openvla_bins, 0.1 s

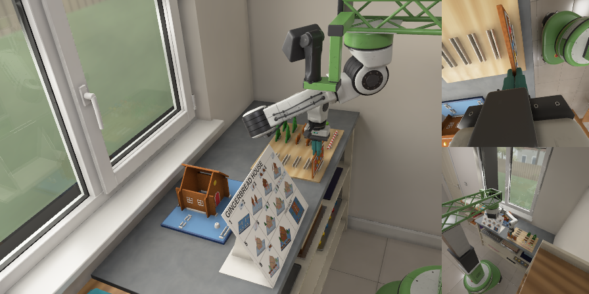R 405 21 1691, 11 85 52, 89 16 -44, 6. Base. Camera 1052, -11 -85 -52

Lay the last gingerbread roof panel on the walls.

121 115 120 129 131 130 0 128 128 128
